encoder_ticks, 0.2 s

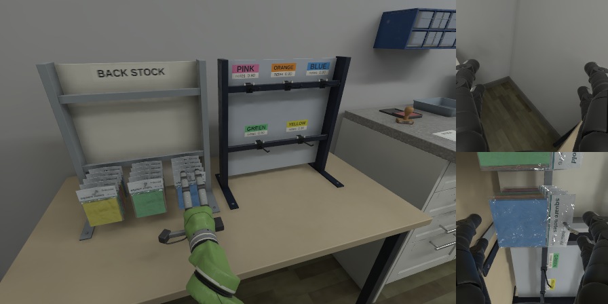R joints -35 -23 68 83 -22 -50 40, 609 49 123, 98 20 0, 0 0 100, 126, tips 18 -72 147, 18 71 146, -18 71 147, -18 -72 147. L joints 58 23 73 93 122 145 -136, 325 587 371, 52 83 -20, 85 -48 21, 126, tips 18 74 147, 18 -74 147, -18 -74 147, -18 74 147. Torso joints 369. Base. Head -5 27. Camera 123 -6 506, 89 -8 -46, -9 -100 0
1654,1788,2819,2990,1802,1476,2504,126,18,-72,147,18,71,146,-18,71,147,-18,-72,147,2705,2314,2882,3109,3432,3701,502,126,18,74,147,18,-74,147,-18,-74,147,-18,74,147,369,0,0,2048,1992,2356

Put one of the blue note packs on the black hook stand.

1669,1831,2810,2946,1815,1492,2489,126,18,-71,147,18,71,146,-18,71,147,-18,-72,147,2706,2313,2883,3109,3432,3703,502,126,18,74,147,18,-74,147,-18,-74,147,-18,74,147,369,0,0,2048,1990,2357
